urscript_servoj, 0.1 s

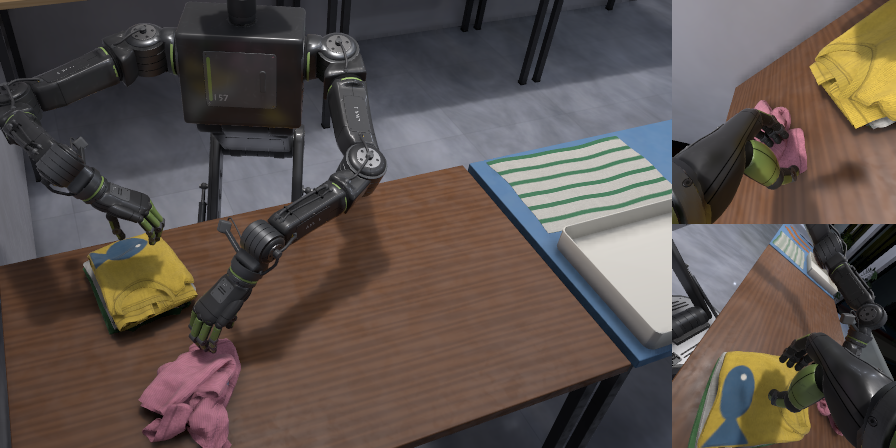R joints 80 52 -74 93 117 -79 -61, 455 -183 147, 0 2 -100, -17 99 2, 45, tips 15 17 125, 21 77 126, 4 77 125, -13 78 121, -27 79 109. L joints 73 13 -74 59 75 -54 -8, 625 -7 53, 0 0 -100, -65 76 0, 45, tips 15 -17 124, 21 -77 125, 4 -77 125, -12 -77 122, -28 -79 110. Torso joints 336. Base. Camera 1481 164 1138, -74 4 -68, 0 100 6
servoj([1.3964, 0.9037, -1.2934, 1.6237, 2.0359, -1.3725, -1.0643]) # right
rq_move(135) # right
set_thumb([0.015, 0.017, 0.125]) # right
set_index([0.021, 0.077, 0.126]) # right
set_middle([0.004, 0.077, 0.125]) # right
set_ring([-0.013, 0.078, 0.121]) # right
set_little([-0.027, 0.079, 0.109]) # right
servoj([1.2778, 0.2313, -1.2953, 1.0364, 1.3034, -0.9498, -0.1333]) # left
rq_move(135) # left
set_thumb([0.015, -0.017, 0.124]) # left
set_index([0.021, -0.077, 0.125]) # left
set_middle([0.004, -0.077, 0.125]) # left
set_ring([-0.012, -0.077, 0.122]) # left
set_little([-0.028, -0.079, 0.110]) # left
set_torso([0.336])
set_base([0.000, 0.000, 0.0000])

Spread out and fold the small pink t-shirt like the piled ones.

rq_move(136) # right
set_thumb([0.015, 0.016, 0.125]) # right
set_index([0.021, 0.078, 0.126]) # right
set_ring([-0.013, 0.079, 0.121]) # right
set_little([-0.027, 0.080, 0.109]) # right
servoj([1.2668, 0.1959, -1.2476, 0.9335, 1.4265, -0.9807, -0.4164]) # left
set_ring([-0.012, -0.078, 0.121]) # left
set_little([-0.028, -0.080, 0.110]) # left
set_base([0.000, 0.000, 0.0004])
